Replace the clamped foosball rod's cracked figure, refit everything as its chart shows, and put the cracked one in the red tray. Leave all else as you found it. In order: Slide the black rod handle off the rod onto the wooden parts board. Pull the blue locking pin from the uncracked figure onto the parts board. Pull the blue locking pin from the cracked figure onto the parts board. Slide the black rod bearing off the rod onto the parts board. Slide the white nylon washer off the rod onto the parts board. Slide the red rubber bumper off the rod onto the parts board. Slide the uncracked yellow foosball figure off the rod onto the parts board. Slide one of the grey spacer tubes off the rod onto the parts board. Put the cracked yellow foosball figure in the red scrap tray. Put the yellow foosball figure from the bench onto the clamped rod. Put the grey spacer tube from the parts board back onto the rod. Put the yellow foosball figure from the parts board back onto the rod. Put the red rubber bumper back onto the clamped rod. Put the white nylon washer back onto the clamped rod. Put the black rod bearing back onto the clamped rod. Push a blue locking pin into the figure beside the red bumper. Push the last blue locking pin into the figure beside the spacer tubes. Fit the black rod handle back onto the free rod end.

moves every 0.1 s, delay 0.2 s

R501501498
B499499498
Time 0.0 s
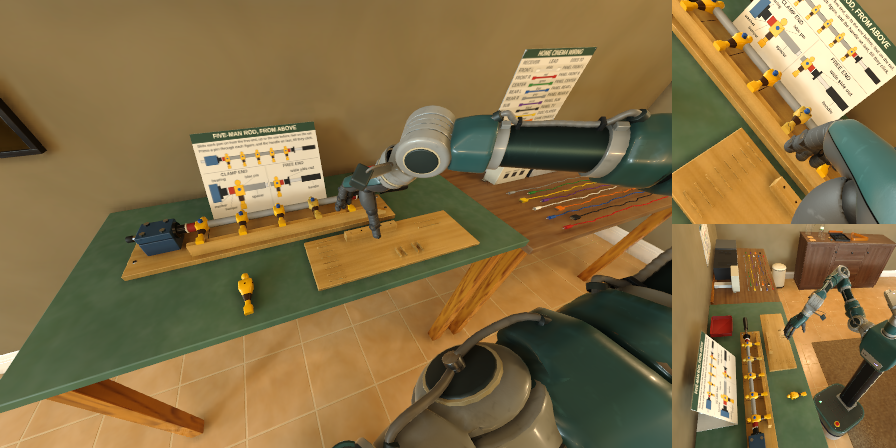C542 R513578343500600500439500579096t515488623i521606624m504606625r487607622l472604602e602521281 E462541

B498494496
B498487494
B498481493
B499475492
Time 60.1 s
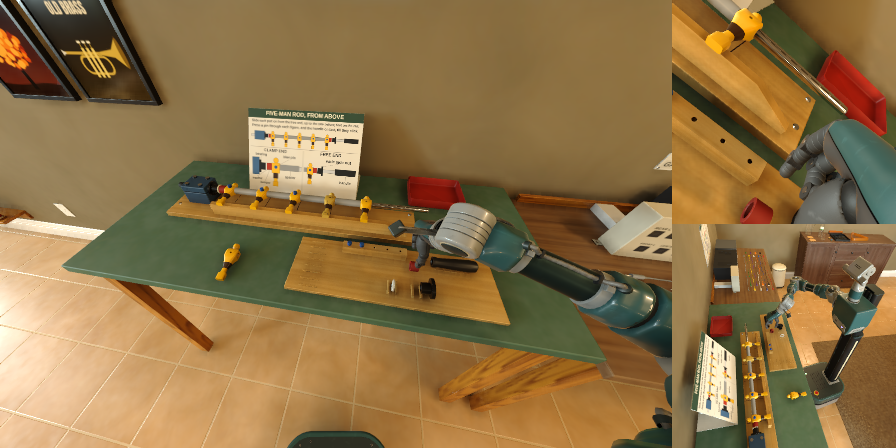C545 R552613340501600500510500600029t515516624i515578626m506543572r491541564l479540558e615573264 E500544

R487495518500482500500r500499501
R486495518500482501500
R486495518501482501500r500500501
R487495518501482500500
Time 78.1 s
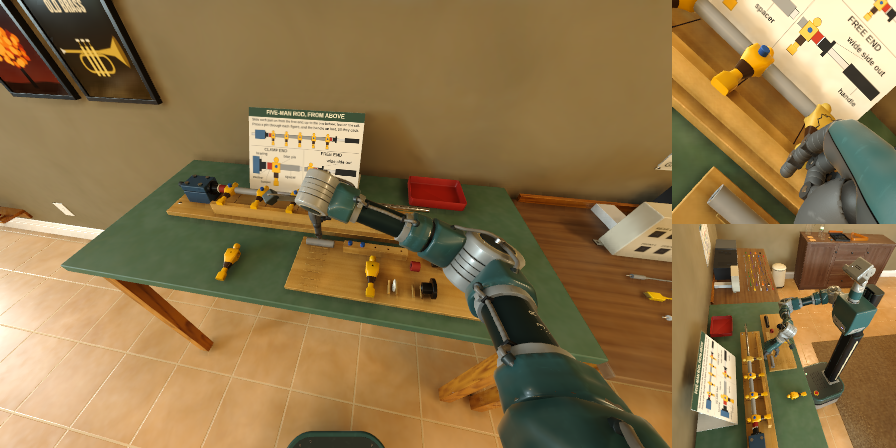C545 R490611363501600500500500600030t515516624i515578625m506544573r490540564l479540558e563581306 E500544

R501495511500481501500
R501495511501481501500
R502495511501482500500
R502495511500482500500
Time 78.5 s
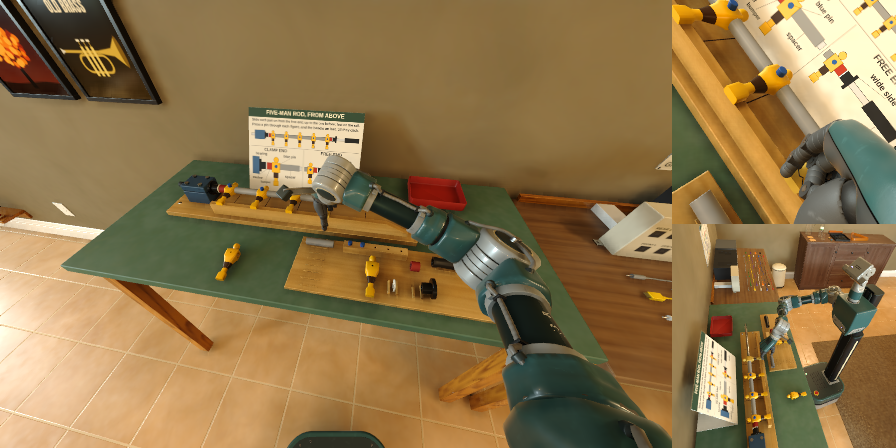C545 R491609368501600499472501596030t515516624i515578625m506544574r490540566l479540559e567579305 E500544

R501495511500482500500
R501495511500482500500
R501495510500481501500e499494502
R502495510501481501500
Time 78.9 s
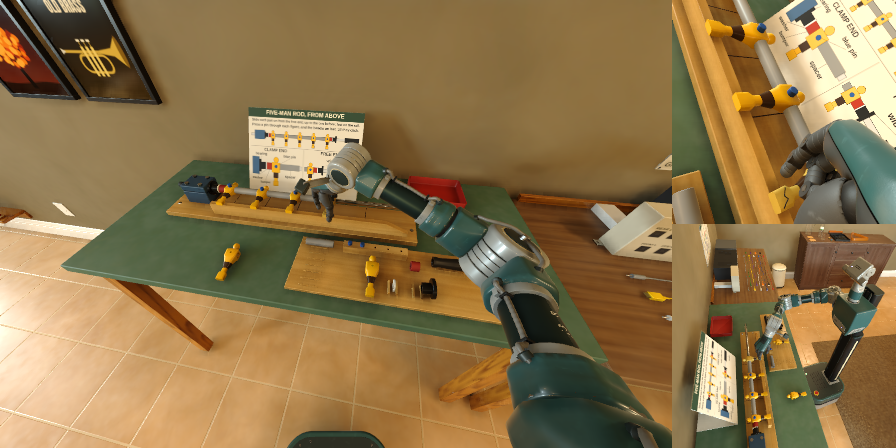C545 R492607374501600500447501585030t515516624i515578625m506544574r490540566l479540559e569577305 E500544

R502495511501482500500
R501495511500482500500
R501495510500482500500
R502495510501481500500
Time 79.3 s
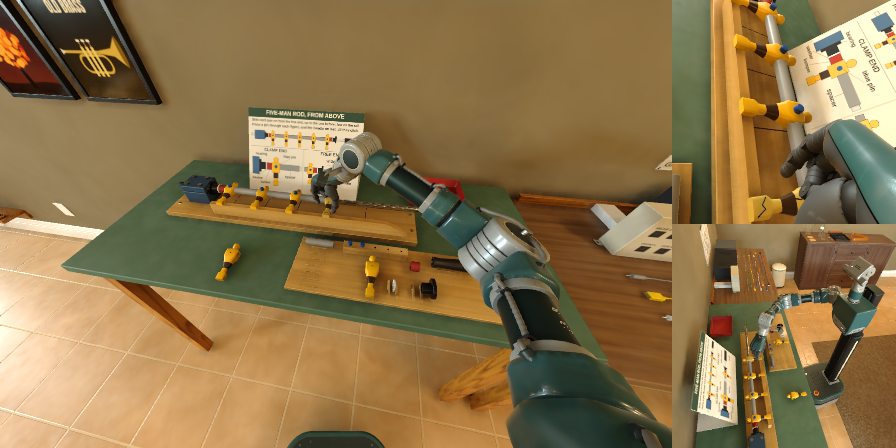C545 R493605379501600500425500566030t515516624i515578625m506544574r490540566l479540559e567574307 E500544

R502495510501481500500
R502495510500482500500
R501496510500482499500
R501500508500484499500
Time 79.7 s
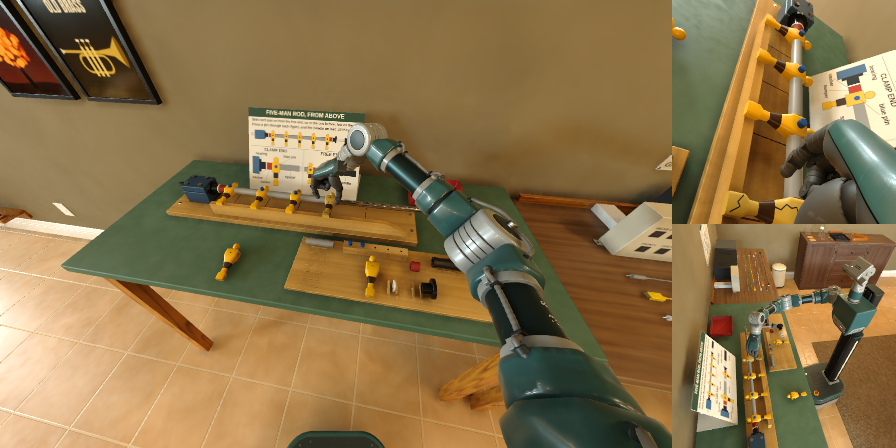C545 R494603384500600500410500543030t515516624i515578625m506544574r490540566l479540559e561571309 E500544

R500504505501488500500
R501511501501493500500
R501515499500496500500
R500511497
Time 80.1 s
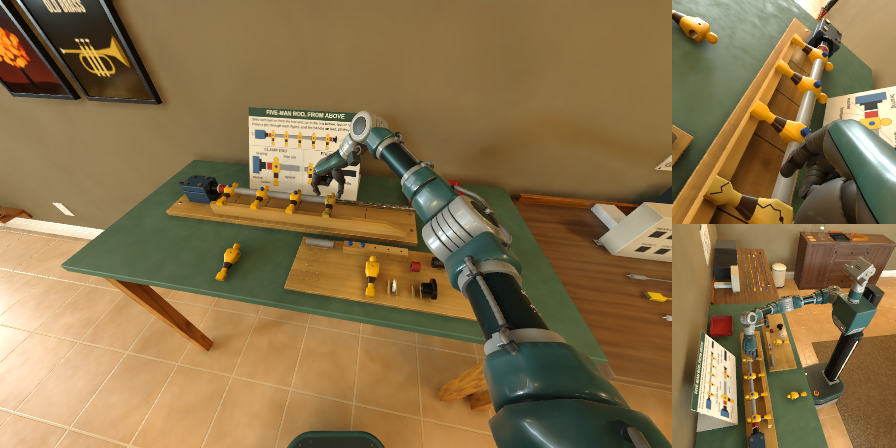C545 R495603389500600500402500521030t515516624i515578625m506544574r490540566l479540559e551567312 E500544

hold
R499500497
hold
hold
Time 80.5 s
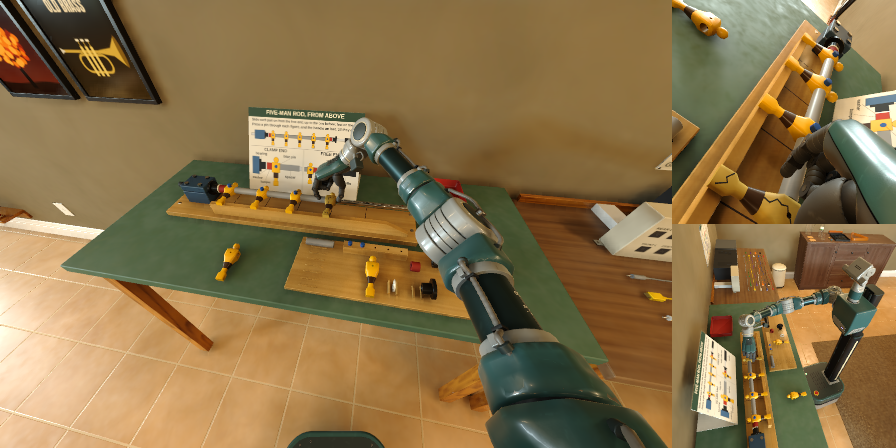C545 R495607389500600500402500517030t515516624i515578625m506544574r490540566l479540559e549568312 E500544

R499507496t500503500i500498500
R499513496501501499500t500505500i500495500
R500514497
R500511497t500504500i500496500
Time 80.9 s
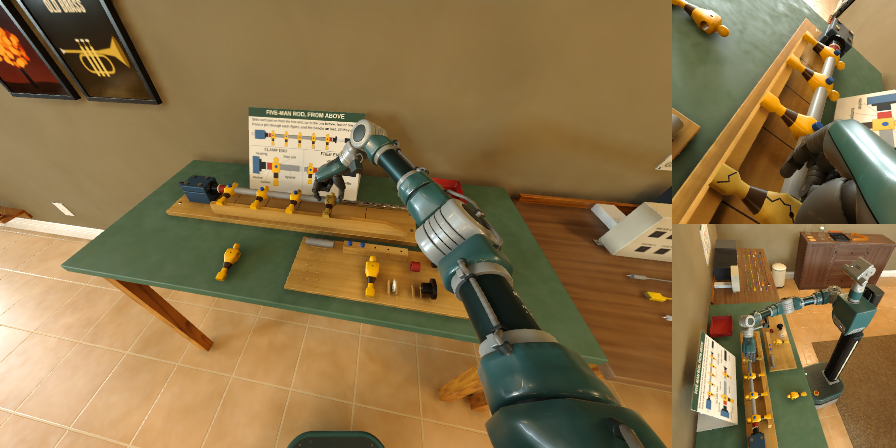C545 R495609389501600500402501518029t515517624i515577625m506544574r490540566l479540559e549569312 E500544

Rt500504500i500496500
R499502497i500496500
Rt500503500i500496500
Rt500504500i500496500
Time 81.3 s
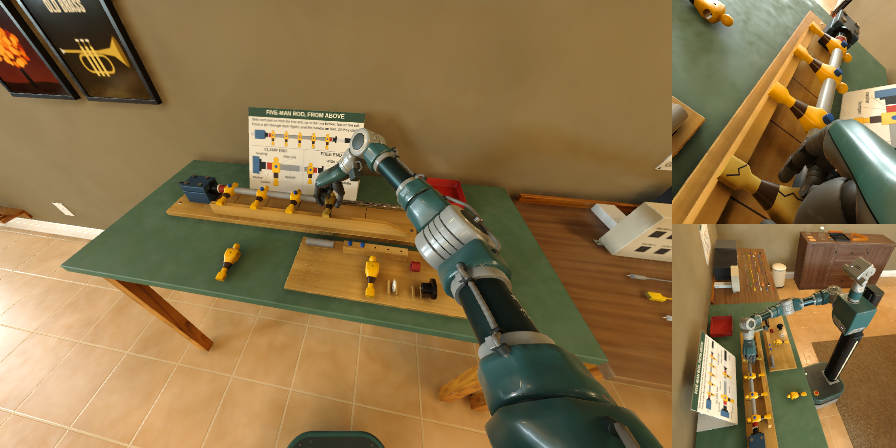C545 R495613389501600501402501518021t515522624i515572625m506544574r490540566l479540559e549572311 E500544

Ri500496500
R501499497t500504500i500496500
R510499495t500504500i500496500
R522500493t500501500i499500500
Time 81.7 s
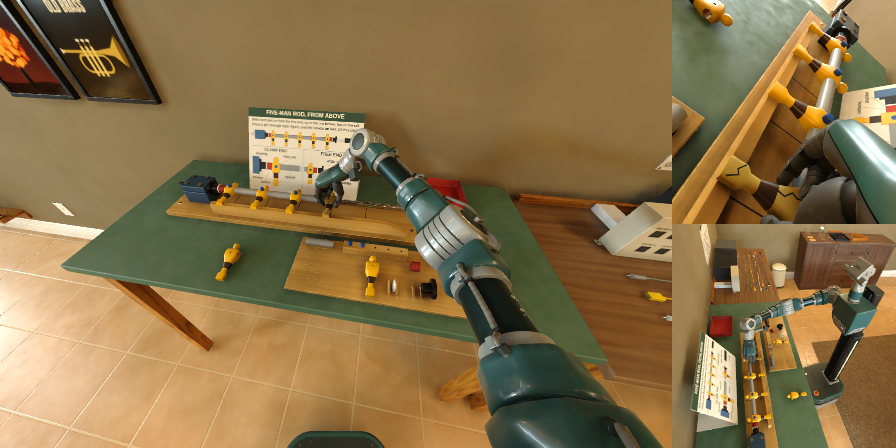C545 R495613389501600501402501518015t515526624i516567625m506544574r490540566l479540559e549572311 E500544

R536500491t500505499i500495499r500500499
R544500490t500509497i501490497m500500497r500500497l500500497e531501493
R548500489500501500500t501511497i502488497
R550499489t501511497i502488497m500500497r500500497l501500497
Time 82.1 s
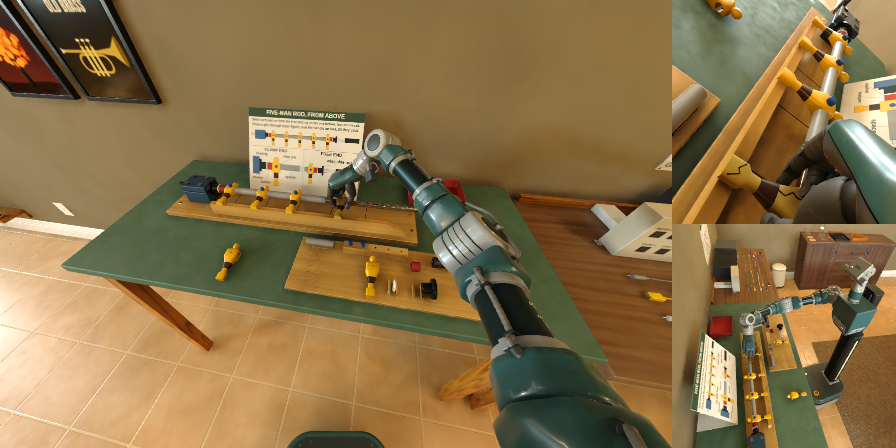C545 R507613387501600501402501518013t515527624i515566625m506544574r490540566l479540559e557574309 E500544

R550500489t501513497i502487496m500500497r500500497l501501498
R549500489t501515496i502485495m500500497r500500497l501501498
R549499489m500500497r500500497l500500498
R550500489500501500500t501518495i502483495m500500497r500500497l500500498
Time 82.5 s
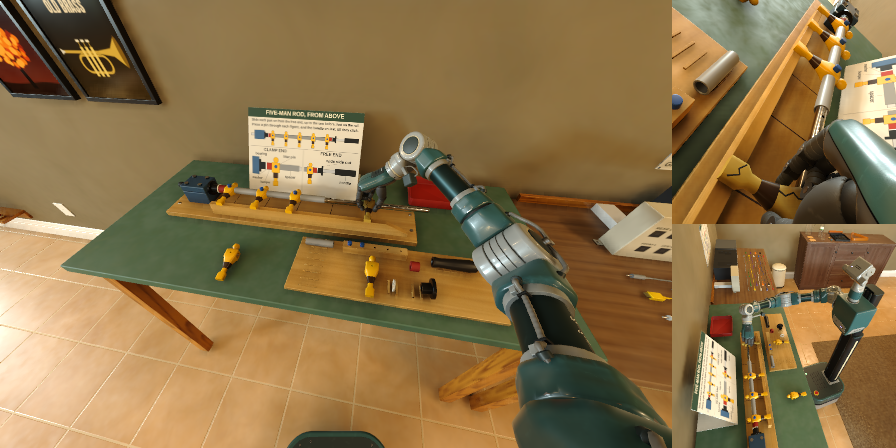C545 R529613383501600501402501519011t515528624i516565625m507544570r490540562l479540555e573575304 E500544

R550500489t501520494i502482494m500500497l500500498
R550500489m500500497r500501498l500501498e516494491
R550500489499501499500t502519494m500500497l500501498
R549499490m500501498r500501499
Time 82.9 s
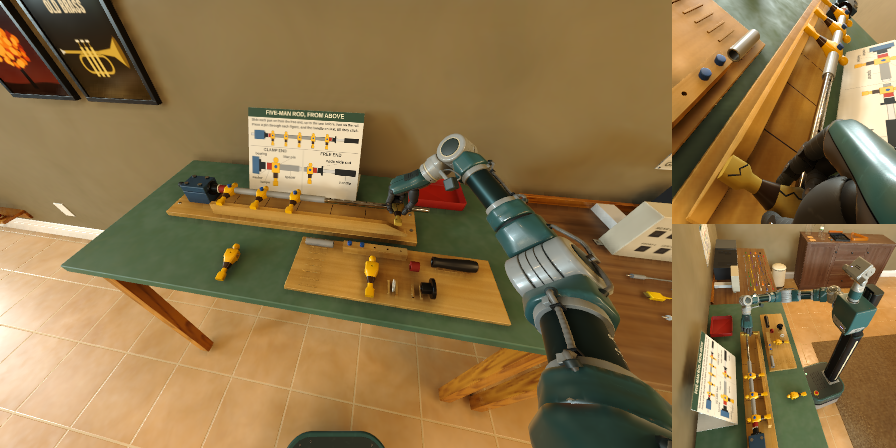C545 R551613379501600501402500520011t515529624i515565625m507544566r490540558l479540553e585576297 E500544

R548499489
R546499490500501500500i503481494m500501499r499501499
R537497493501503500500
R525492498501505499500
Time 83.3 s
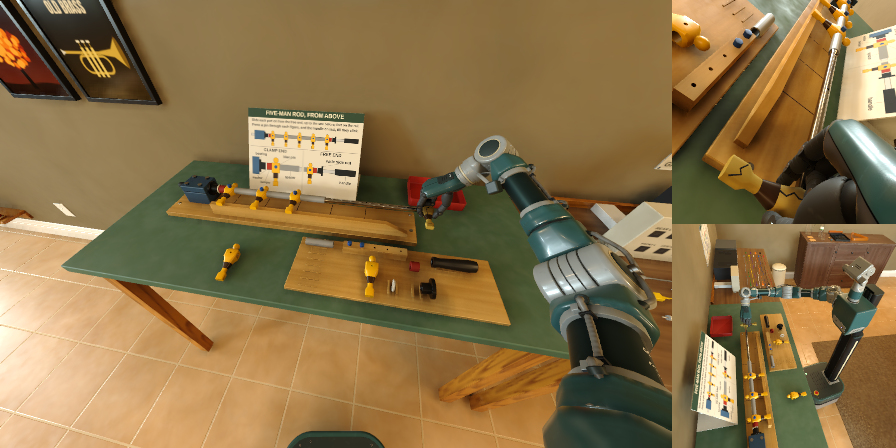C545 R573613375501600500402501521011t515529624i515565625m507545563r491541557l478541551e593574292 E500544

R511486504501509498500r500502499
R502481509501513499500
R498478512501515499500
R497476514501515498500
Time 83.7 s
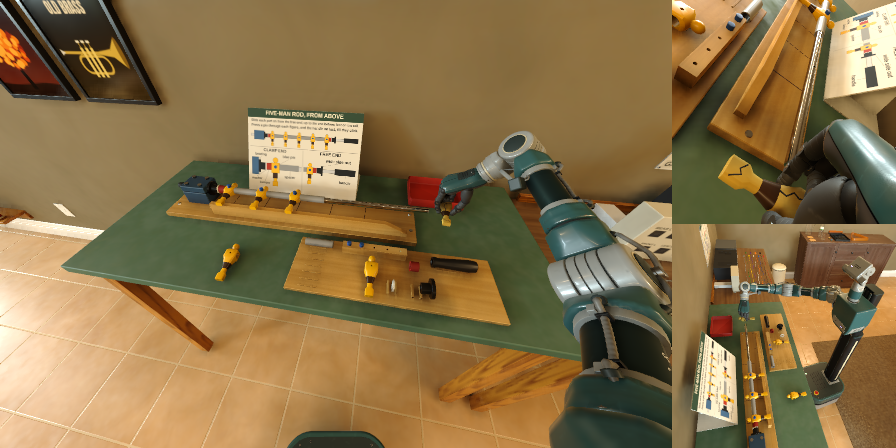C545 R583609376502600501405501531011t515529624i515564625m507545563r490542556l478541551e595571290 E500544

R497477513502515498500
R498480511502513499500e493487509
R498485507501510499500
R498489504501507499500
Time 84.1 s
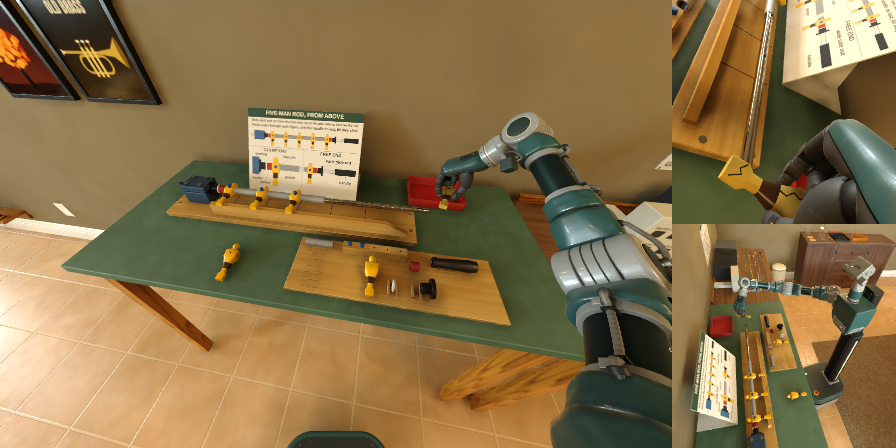C545 R583599383504600502414502551011t515529624i515564625m507545563r490543556l478541551e595567291 E500544

hold
hold
hold
hold
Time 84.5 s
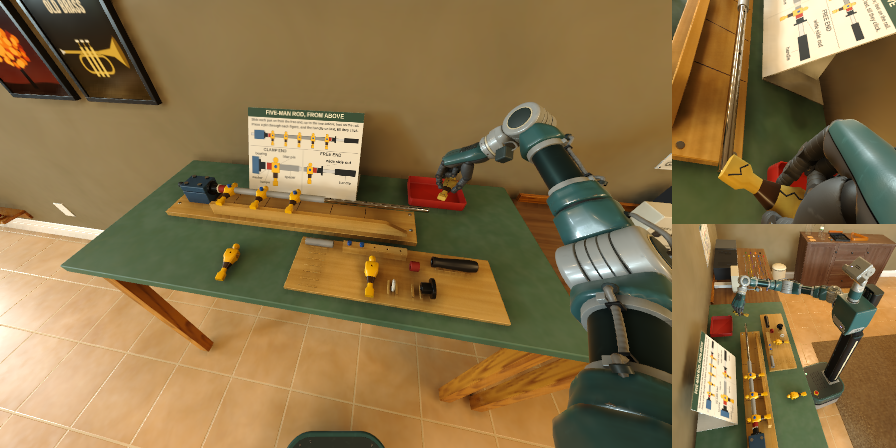C545 R582595385505600503419502558011t515529624i515564625m507545563r490543556l478541551e595564292 E500544

B501500500
B507495500
B518487499
B528480498
R504505504 B533477497
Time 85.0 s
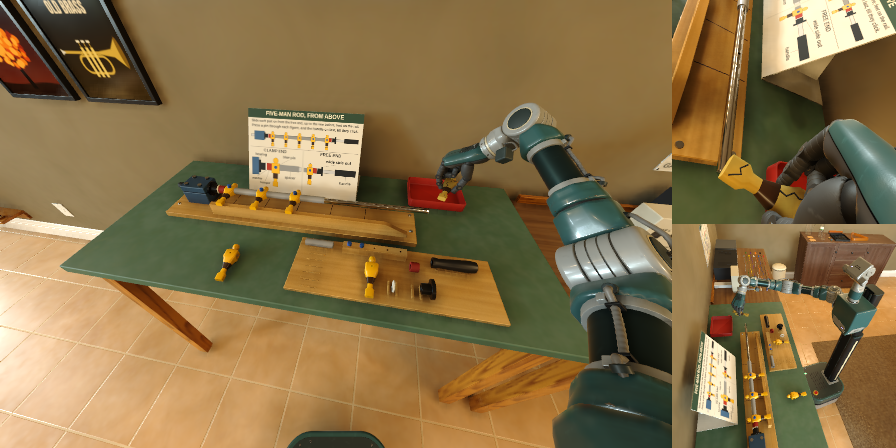C544 R583595386505600504419502558011t515529624i515564625m507545563r490543556l478541551e596565293 E500544

R503504504 B531479498
B521486499
hold
hold
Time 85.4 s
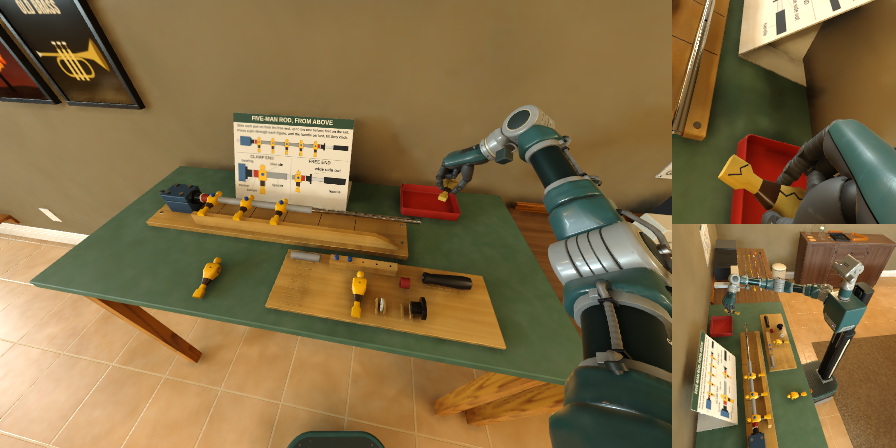C545 R584597387505600502419502558011t515529624i515564625m507545563r490543556l478541551e593564293 E500544

hold
hold
hold
hold
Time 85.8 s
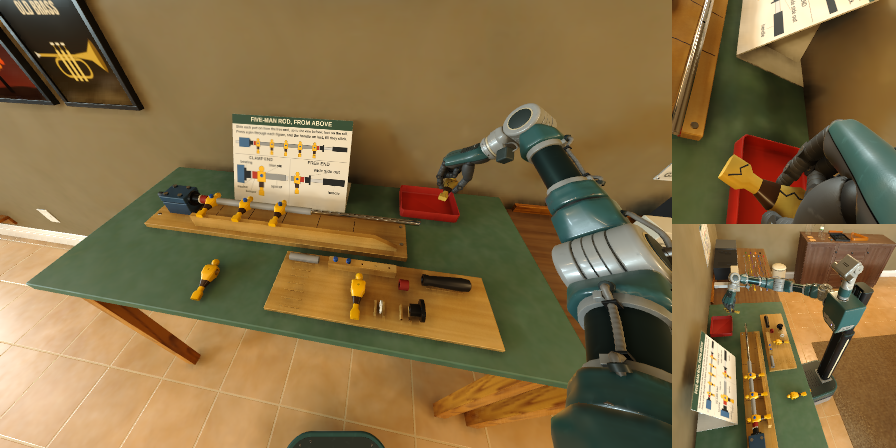C544 R584595387505600503419502558011t515529624i515564625m507545563r490543556l478541551e597564295 E500544

R499499499
hold
hold
hold
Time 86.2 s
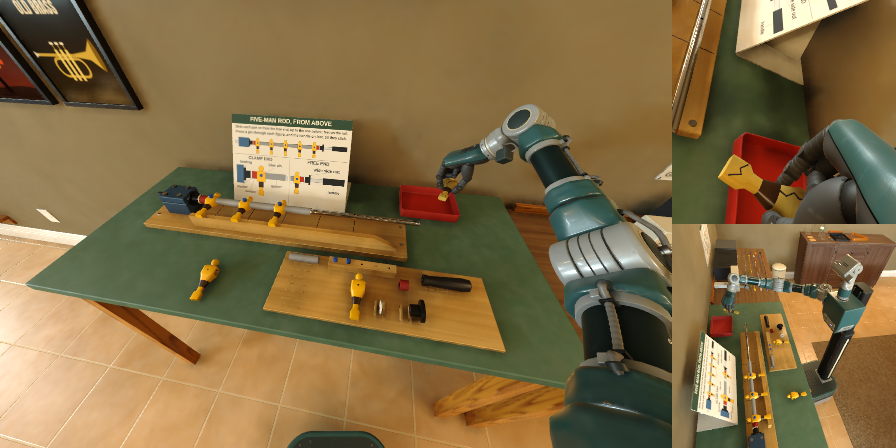C544 R584596387505600503419502558011t515529624i515564625m507545563r490543556l478541551e595564295 E500544

R498501501500504500500
R498503504501508500500
R498506506501512499500
R498507508501515499500
R497507510501517499500
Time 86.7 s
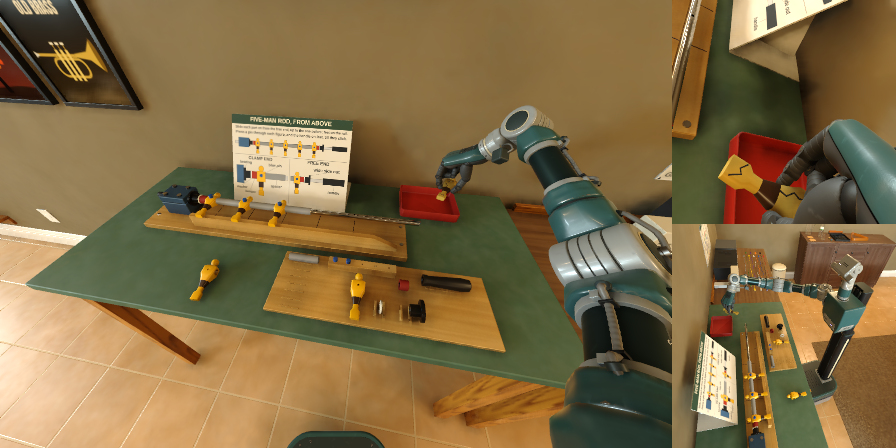C544 R584596388505600503422502563011t515529624i515564625m507545563r490543556l478541551e596565295 E500544

R497508511501517499500
R497508511501517498500
R497508510502517498500
R497508510502518499500
